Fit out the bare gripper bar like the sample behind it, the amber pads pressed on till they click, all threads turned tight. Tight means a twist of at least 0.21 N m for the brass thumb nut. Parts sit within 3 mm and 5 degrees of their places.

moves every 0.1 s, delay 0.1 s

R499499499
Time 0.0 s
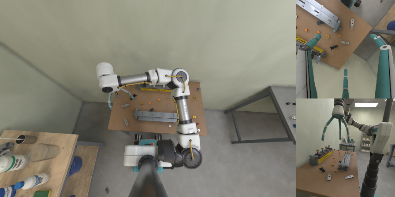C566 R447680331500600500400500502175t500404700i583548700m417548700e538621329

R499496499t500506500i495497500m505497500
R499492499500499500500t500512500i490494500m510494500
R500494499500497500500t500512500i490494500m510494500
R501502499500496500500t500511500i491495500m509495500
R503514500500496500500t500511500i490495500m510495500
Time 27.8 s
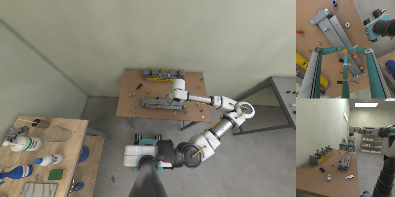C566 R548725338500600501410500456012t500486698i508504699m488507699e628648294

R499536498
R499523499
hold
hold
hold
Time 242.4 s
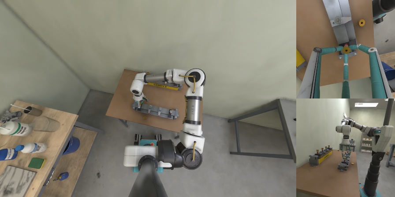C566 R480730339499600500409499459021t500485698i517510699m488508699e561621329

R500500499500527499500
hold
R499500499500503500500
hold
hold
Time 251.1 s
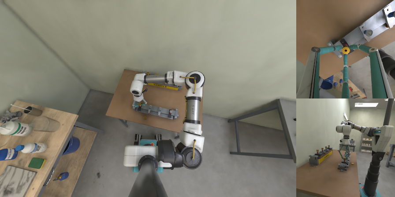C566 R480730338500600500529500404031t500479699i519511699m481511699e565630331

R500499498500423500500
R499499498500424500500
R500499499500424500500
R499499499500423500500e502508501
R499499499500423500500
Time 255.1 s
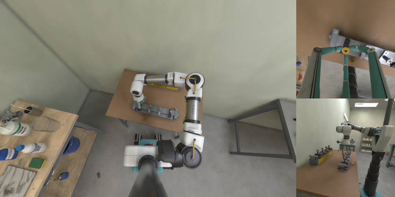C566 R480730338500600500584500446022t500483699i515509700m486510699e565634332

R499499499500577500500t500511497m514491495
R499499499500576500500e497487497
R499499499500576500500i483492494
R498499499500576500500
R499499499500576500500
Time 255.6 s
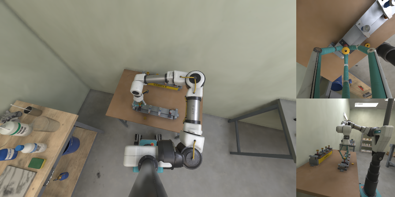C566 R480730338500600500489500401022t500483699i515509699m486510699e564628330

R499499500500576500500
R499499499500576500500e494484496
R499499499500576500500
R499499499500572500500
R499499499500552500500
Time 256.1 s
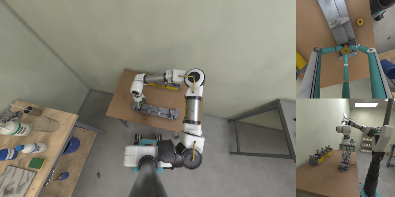C566 R480731338500600500406500466022t500482699i515509699m486510699e561622329

hold
R499499499500511500500
Rm514492494
hold
hold
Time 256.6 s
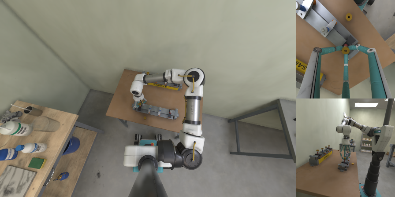C566 R480731338500600500400500500022t500483699i515509699m486510699e560619328

R499499499500494500500t500506498i491496497m507496497
R499499499500485500500t500499500i499500500m500499500
R499499499500465500500i501500500m499500500
R499499499500445500500t500499500i502500500m499501500
R499499499500431500500t500498500i502500500m499502500
R499499499500426500500t500497500i503501500m498502500e507516504
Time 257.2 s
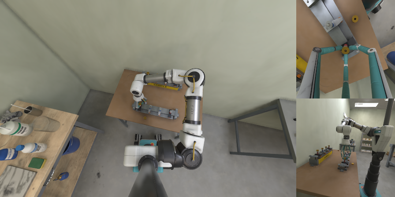C566 R480731338500600500406500467025t500481699i516510700m484511699e561622329

R498499499500424500500t500497500m498501500
R499499499500424500500t500499500i503501500m498500500
R499499499500424500500m498500500
R500500499501424500500i501500500
R499499498501423500500m499500500e505511502
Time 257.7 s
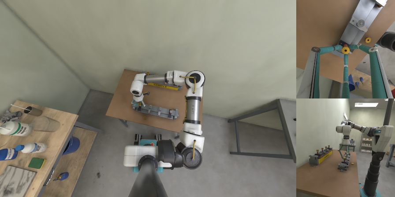C566 R480730338500600499486499401032t500478699i520511700m482512699e564629331

R499499498501423500500t500499500m499499500
R499499498500423500500
R499499499500423499500
R499499499500424500500
R499499499500424500500e505508501
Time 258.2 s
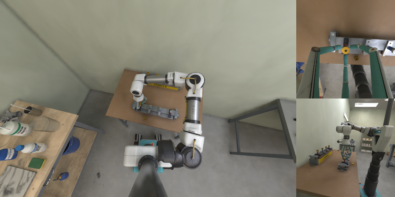C566 R480730337500600500583500444033t500477699i520511700m480511699e566634332

R499499499500424500500
R500499499501423500500
R500499499500423500500
R499499499500423500500
R499500499500423500500e504510501
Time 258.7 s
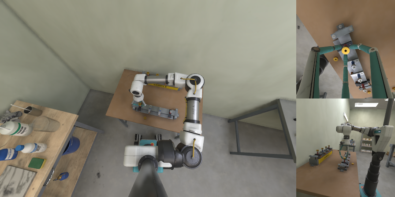C566 R481730338500600500586500550033t500477699i520511700m480511699e567638332

R499499500500424500500
R499499499500424500500
R499499499500424500500e503505500
R499500499500423500500
R499499500501423500500
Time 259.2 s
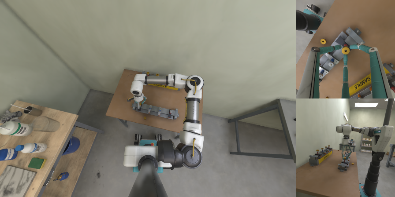C566 R480730338500600500493500600033t500477699i520511700m480511699e568641332

R499500500501423500500
R499499500500428500500
R499499499500448499500
hold
hold
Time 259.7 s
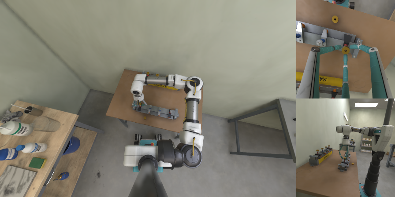C566 R480731338500600500410500544033t500477699i520511700m480511699e568645333

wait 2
R499499499500500500500
hold
R499499499500504500500t500505500i495497499m504498500
R499499499500511500500
R499499499500527500500t500505500i495497500m504498500
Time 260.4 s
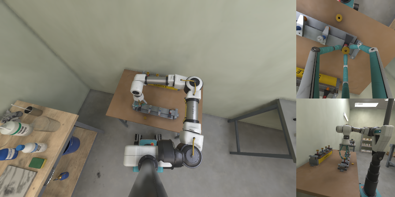C566 R480731338500600500407500537031t500478699i519511700m481511699e568645333

R499499499500547500500t500505500i500501500m504498500e502494499
R499499499500564500500t500501500i500501500m499500500
R499499499500572500500t500506498i492496497m507495497
R498500498500575500500t500511496i485491495m513492495
R498500499500576500500i486493496m512493496e500494500
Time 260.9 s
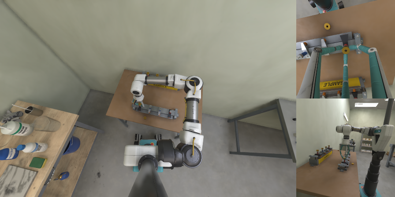C566 R480732338500600500450500587024t500482700i517509699m485509699e568644333

R499499499500576500500t500511496i485494495m513491495
R499499499501576500500t500511496m514491495
R499499499500576500500i484494495m514490495
R499499499500576500500t500512496e499493499
R499499499500576500500m515490494
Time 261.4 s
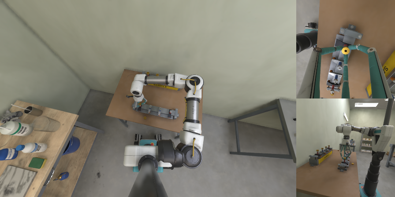C566 R480731338500600500555500583022t500483699i516508699m486509699e567640333

R499499499500576500500i483494494m515489494
R499499499500576500500m516489494e499490498
R499499499500576500500t500512496i482493493
R499499498500576500500t500513496m517488493
R499499498500576500500
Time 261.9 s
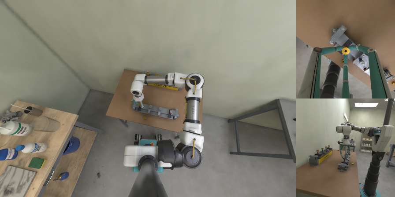C566 R480730338500600500599500488021t500483699i515508699m485509699e566635332

R498499498500576500500i481493494m518488493
R498499499500576500500t500514496i481492493e495487498
R498499499500576500500t500515495i479492492m519487492
R498499499500576500500
R498499499500576500500
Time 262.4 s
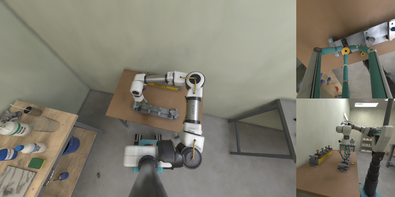C566 R480730338500600500533500406021t500484699i515508699m486509699e565630331

R498499499500576500500
R498499499500576500500
R498499499500576500500e495484496
R498499499500576500500
R498499499500576500500
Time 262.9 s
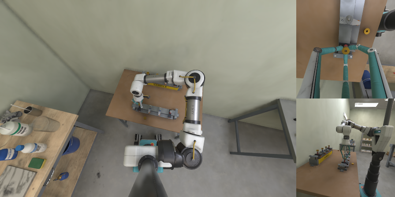C566 R480731338500600500430500428021t500484699i515508699m485509699e562625330

R498499499500562500500
R498499500500539500500
hold
hold
hold
